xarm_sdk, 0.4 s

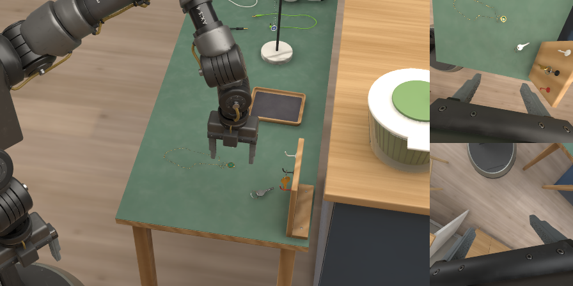R 457 4 335, 0 0 -100, 0 100 0, 110. L 411 556 223, 0 0 -100, 77 63 0, 80. Base. Camera 1252 -194 1490, -52 43 -74, 64 77 -1
right.set_servo_cartesian([457.0, 3.6, 334.6, -180.0, 0.0, -180.0])
right.set_gripper_position(850)
left.set_servo_cartesian([410.9, 555.6, 223.1, -179.8, -0.2, 129.4])
left.set_gripper_position(620)
base.move(0.0, 0.0, 0.0)

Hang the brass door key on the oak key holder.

finish()
